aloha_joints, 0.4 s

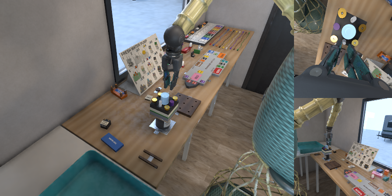R joints 128 17 51 119 -65 -54 -19, 577 40 244, 0 0 -100, 98 18 0, 19. Torso joints 709. Base. Camera 193 676 744, 50 -60 -63, -77 -64 0
[2.229, 0.294, 0.895, 2.077, -1.133, -0.934, -0.336, 0.17, 0.709, 0.000, 0.000, 0.000]

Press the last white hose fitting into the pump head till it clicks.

[2.264, 0.315, 0.920, 2.082, -1.091, -0.970, -0.358, 0.53, 0.710, 0.000, 0.000, 0.000]
